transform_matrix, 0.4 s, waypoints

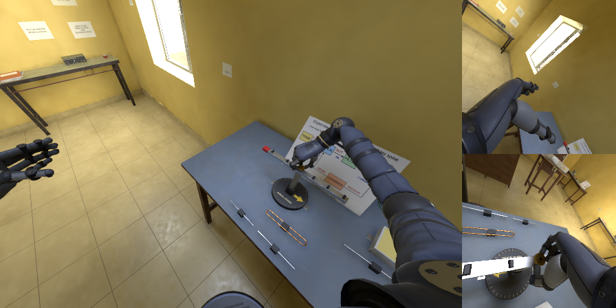R 520 -399 196, 0 0 -100, 6 100 0, 13, tips 18 27 107, 17 67 108, 6 43 74, -10 40 65, -21 39 59. L 456 317 492, 42 -90 -11, -90 -43 4, 96, tips 15 12 123, 21 -106 124, 4 -106 125, -13 -107 122, -28 -104 102. Base. Head -12 45. Camera 129 -17 755, 69 -14 -71, -21 -98 0
right matrix: -0.998 0.059 0.000 0.520 0.059 0.998 0.002 -0.399 0.000 0.002 -1.000 0.196; gripper: 0.013; thumb: 0.018 0.027 0.107; index: 0.017 0.067 0.108; middle: 0.006 0.043 0.074; ring: -0.010 0.040 0.065; little: -0.021 0.039 0.059
left matrix: 0.084 -0.902 0.423 0.456 -0.084 -0.430 -0.899 0.317 0.993 0.040 -0.112 0.492; gripper: 0.096; thumb: 0.015 0.012 0.123; index: 0.021 -0.106 0.124; middle: 0.004 -0.106 0.125; ring: -0.013 -0.107 0.122; little: -0.028 -0.104 0.102
base: 0.000 0.000 0.000
head: -0.208 0.793

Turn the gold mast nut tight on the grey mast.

right matrix: -0.947 -0.322 0.000 0.520 -0.322 0.947 0.006 -0.398 -0.002 0.005 -1.000 0.196; gripper: 0.000; thumb: 0.018 0.031 0.105; index: 0.018 0.061 0.105; middle: 0.006 0.043 0.071; ring: -0.010 0.040 0.063; little: -0.020 0.039 0.057
left matrix: 0.083 -0.902 0.423 0.456 -0.083 -0.429 -0.900 0.317 0.993 0.040 -0.111 0.492
